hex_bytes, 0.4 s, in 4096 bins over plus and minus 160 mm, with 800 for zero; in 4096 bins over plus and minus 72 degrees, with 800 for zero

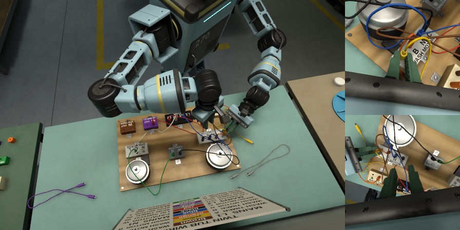R 102 681 332, 10 99 -10, -71 0 -70, 23. L 206 858 372, -58 66 -49, -64 1 77, 11. Base. Camera 916, -4 88 48, 100 5 0

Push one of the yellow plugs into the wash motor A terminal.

800800800800800800CB081385A809800800800FFF800800800
